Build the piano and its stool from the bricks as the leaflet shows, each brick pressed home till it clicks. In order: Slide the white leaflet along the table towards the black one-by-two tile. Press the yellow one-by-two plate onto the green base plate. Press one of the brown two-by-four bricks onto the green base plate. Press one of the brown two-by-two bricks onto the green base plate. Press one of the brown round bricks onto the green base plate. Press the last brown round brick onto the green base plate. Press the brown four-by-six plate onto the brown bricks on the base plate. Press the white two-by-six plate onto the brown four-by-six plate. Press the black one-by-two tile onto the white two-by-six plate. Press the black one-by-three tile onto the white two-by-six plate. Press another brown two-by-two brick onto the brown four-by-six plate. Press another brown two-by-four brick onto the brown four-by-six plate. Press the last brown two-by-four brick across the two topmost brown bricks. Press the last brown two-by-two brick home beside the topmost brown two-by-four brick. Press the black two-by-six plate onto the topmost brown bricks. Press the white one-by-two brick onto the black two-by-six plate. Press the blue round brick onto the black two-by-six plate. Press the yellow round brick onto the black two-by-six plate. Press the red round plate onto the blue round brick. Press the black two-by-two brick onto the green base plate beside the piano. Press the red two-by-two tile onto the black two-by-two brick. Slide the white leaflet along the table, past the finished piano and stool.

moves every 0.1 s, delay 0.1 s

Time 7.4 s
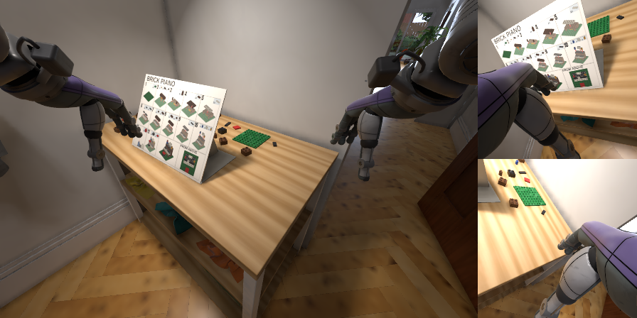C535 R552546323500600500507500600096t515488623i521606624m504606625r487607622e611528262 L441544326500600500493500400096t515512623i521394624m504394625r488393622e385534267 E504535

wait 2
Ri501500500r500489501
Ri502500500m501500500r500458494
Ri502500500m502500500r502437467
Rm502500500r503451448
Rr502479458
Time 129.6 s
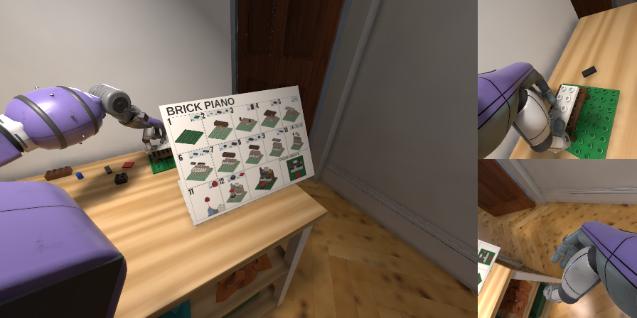C535 R618532262425556535564548559037t515521624i524573625m506572625r490540566e609535174 L428583390499600499477499403015t517475607i517433608m506455563r490458556e393537298 E535535

L503514502
L500508500
L500503500
hold
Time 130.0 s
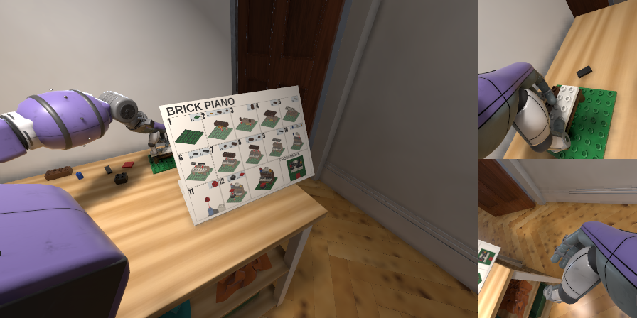C535 R618531262425556535564548559037t515521624i524573625m506572625r490540566e609535174 L430588392499600500475500403015t517475607i517433608m506455563r490458556e394534300 E535535

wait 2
L500500501
L501501502
L501501502500500499500
L501502501
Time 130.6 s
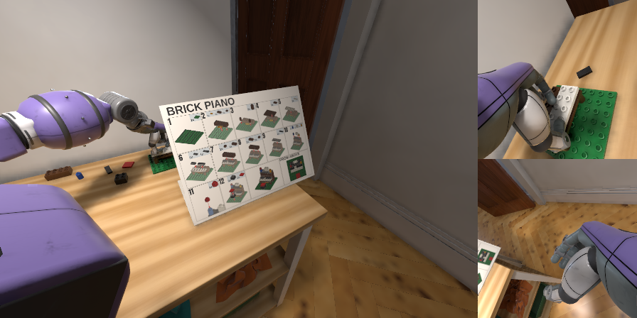C535 R618532262425556535564548559037t515521624i524573625m506572625r490540566e609535174 L431588392500600500475500403015t517475607i517433608m506455563r490458556e395534300 E535535

L500503500
L500504501
L499504502
L500504501
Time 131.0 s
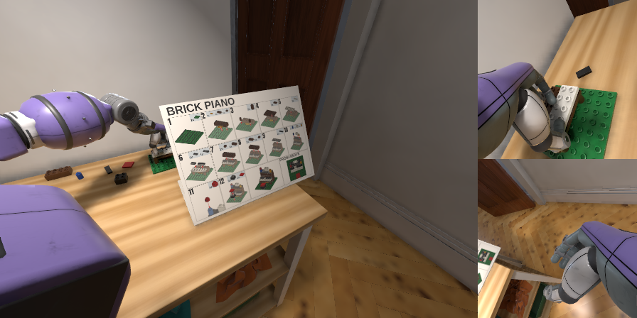C535 R618532262425556535564548559037t515521624i524573625m506572625r490540566e609535174 L431589393501600500475500403015t517475607i517433608m506455563r490458556e395533301 E535535

L500505500
L499508500
L499510500
L499512499
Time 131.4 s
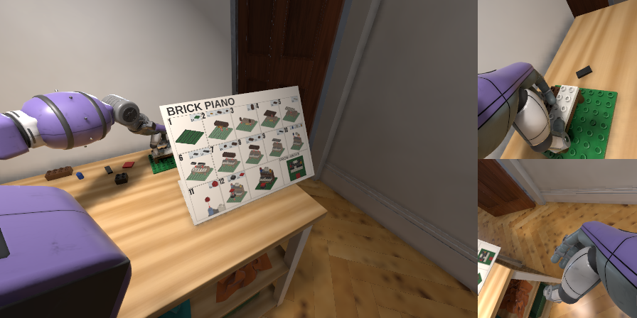C535 R618532262425556535564548559037t515521624i524573625m506572625r490540566e609535175 L431590393501600501475501403015t517475606i517433607m506455563r490458556e395533301 E535535

L499514499
L499516499
L499518499
L499520499
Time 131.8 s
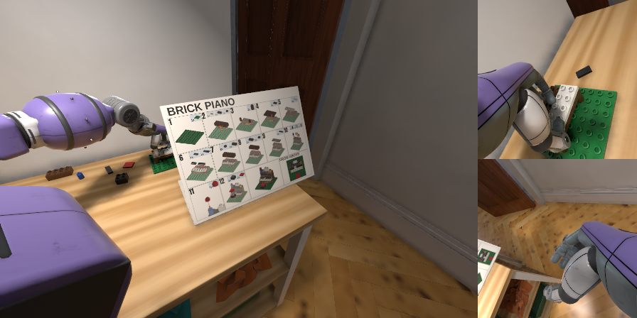C535 R618532262425556535564548560037t515521624i524573625m506572625r490540566e609535175 L431590394501600502475502403016t517475606i517432606m506455563r490458556e395533302 E535535

L499521500
L498522499
hold
L497522499
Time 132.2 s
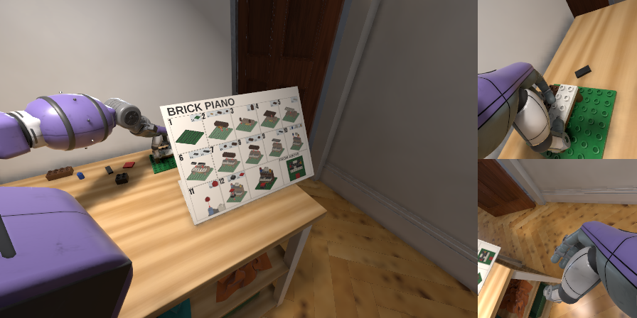C535 R618532262425556535564548560037t515521624i524573625m506572625r490540566e609535175 L431591394501600502475502403016t516475605i517432606m506455563r490458556e396532303 E535535

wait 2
Rt500499500i500502501
Rt500492501i498510502m499492496 L498522498
Rt500481501i496521501m499475477
Rt501473500i494525499m500474462 L498522499498501501500
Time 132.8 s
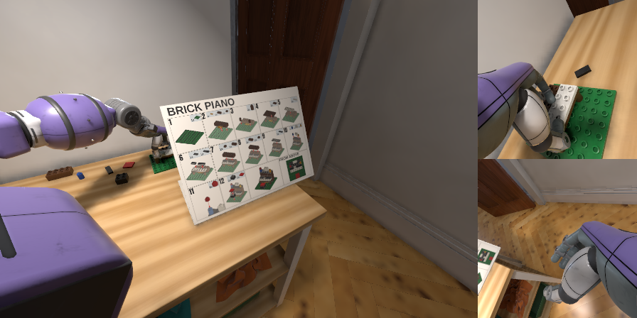C535 R618532262425556535564548560040t515519625i523576626m506570624r490540566e609535175 L431591394501600502475502403016t516475604i517432606m506455563r490458556e396532303 E535535

Rt500476498i494522497m501483459
Rt500485497m501494476
Rt500494498i498504498m501500489
Ri499502499m500500495
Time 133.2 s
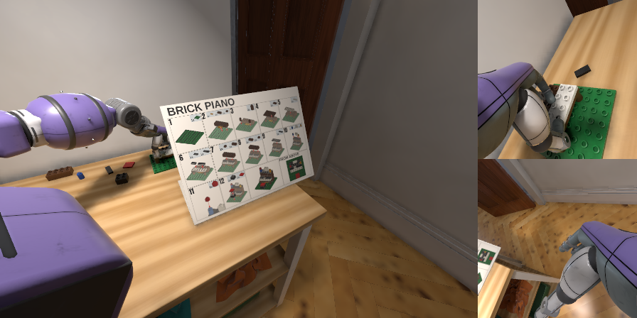C535 R618532262425556535564548560068t515490624i516604625m506543579r490540566e609535175 L431591394501600501474502403016t517475604i517432606m506455563r490458556e396532303 E535535

hold
hold
hold
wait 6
Rt500504501i500499500 L498511499499500500500t501496501r500499500
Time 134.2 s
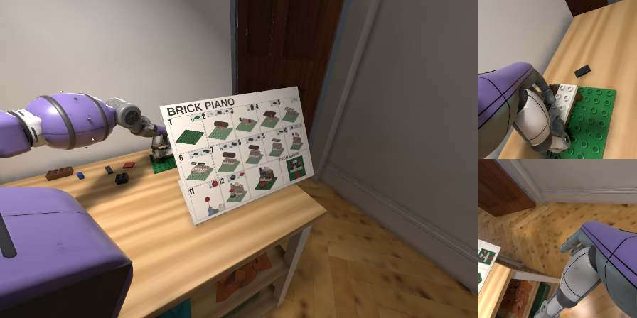C535 R618532262425556535564548560070t515488623i515602625m506543574r490540566e609535175 L431591394501600501474502403016t517475604i517432606m506455563r490458556e396532303 E535535

Rt500512502i500493501 L499501500500499499500t500498500i500503500
Rt500515501i499489500 L500499500t500500499i500500499r500501500
Rt500514496 L500499500t500501499i500499499r500501500
Rt500511491i500496498 L500497499t500503500i500498500
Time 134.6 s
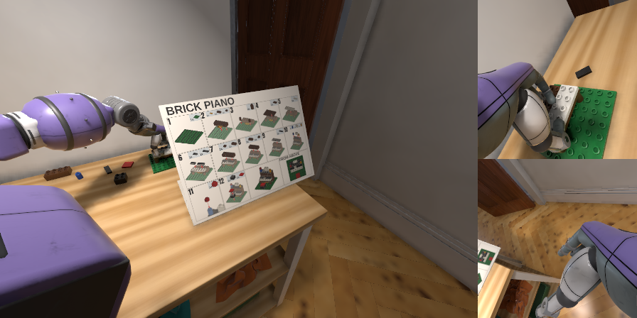C535 R618531262425556535564548559058t515496624i515595627m506543574r490540566e609535174 L431591393502600501475501403016t517475606i517432607m506455563r490457556e395533301 E535535

R501502499t500512483i500494490 L500495500t500503500i500497500
R508510491498503497500t501509486i501489482 L500493501t499503500i499497500m500501503r500501502
R515519481496507494500t500504492i501490484 L500489501499499500500t499502501i499497501m500500506r500501505
R520523469495512490500t500503497i500498492 L500478500t500502501m500500506r500502507
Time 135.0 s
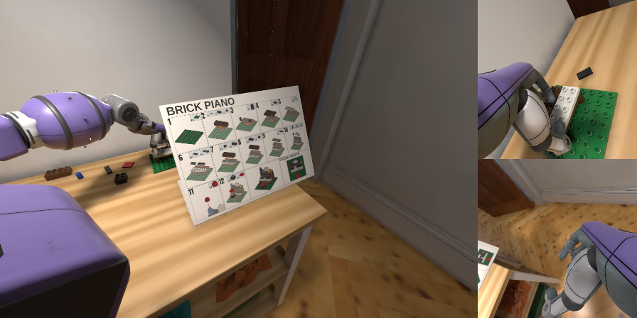C535 R620533260427558536566548558032t516515609i515581616m506543574r490540566e609535172 L431589393501600501475502403020t517478605i517429606m506456564r490458556e395533301 E535535

R521523461493515487500t500503499i500497498 L499469500m500500506r500501506
R520522458491517486500i500498499r500500499 L499467500m500501505r500500505
R519521460490518485500i500499500r500499500 L500473500i500499500m500501504r500500503
R518520463488519486500t500501500i500498500r500499500 L500489500
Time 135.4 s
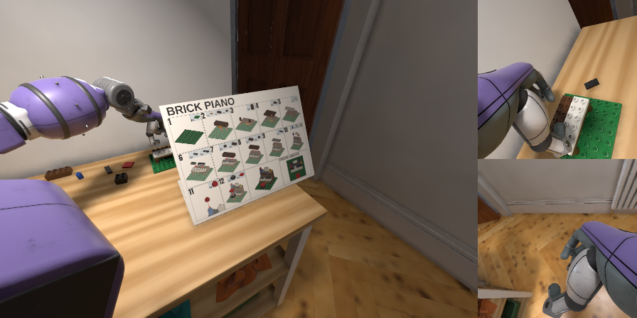C535 R629544245447573543584539537026t516518606i516576607m506543574r490540566e601528154 L431577393502600501476501403023t516480606i517427607m506456572r490460564e395532301 E535535

R517519465487519487500t501504499i501495499m500500498r500500498 L500505500
R518519466486520488500t500501500i500498500m500501500r500501500e486487486 L500508500
R518519466485520489500t500499500i500501500m500500501e492492493
R518520466483519491500
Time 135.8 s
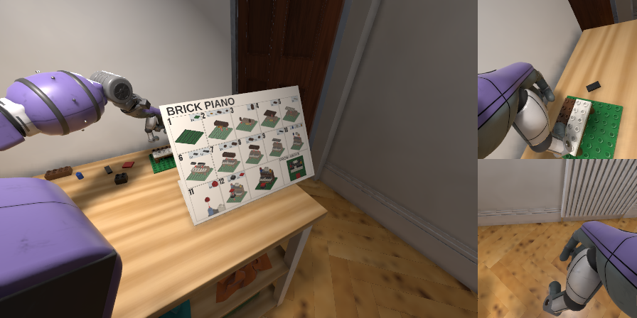C535 R638553229475589539597525504022t516521606i517573607m506544573r490540565e592520143 L431575393502600501476501403023t517480606i517426607m506457574r490460566e395532301 E535535

R519522465483519493500
R521523464483519494500
R521522464483518495500
R519521467485515497500
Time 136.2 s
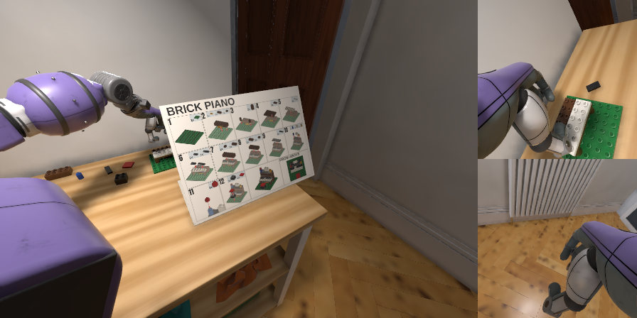C535 R646561215493597522596512475025t516519606i516575607m506543575r490541566e591518143 L431576393502600501476501403023t517480606i517426607m506457574r490460566e395532301 E535535

R517519471489511499500
R514515476492508499500
R510511482494505500500
R506506490497503500500
